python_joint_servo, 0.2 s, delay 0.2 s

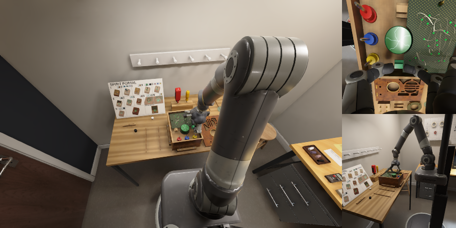R joints 12 17 1 129 -1 39 -32, 464 -51 124, 3 9 -100, 100 6 3, 21, tips 0 -24 158, 30 125 157, 0 21 161, -30 125 157. Torso joints 859. Base. Head -5 50. Camera 16 150 823, 63 -6 -77, -9 -100 0
arm.servo_j([0.214, 0.297, 0.024, 2.250, -0.013, 0.686, -0.564])
arm.gripper.move(0.021)
arm.move_thumb(0.000, -0.024, 0.158)
arm.move_index(0.030, 0.125, 0.157)
arm.move_middle(0.000, 0.021, 0.161)
arm.move_ring(-0.030, 0.125, 0.157)
torso.move(0.859)
base.move(0.000, 0.000, 0.000)
head.move(-0.093, 0.881)

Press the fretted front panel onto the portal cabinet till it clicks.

arm.servo_j([0.210, 0.243, 0.020, 2.238, -0.044, 0.763, -0.570])
arm.move_middle(0.000, 0.021, 0.160)
head.move(-0.094, 0.881)
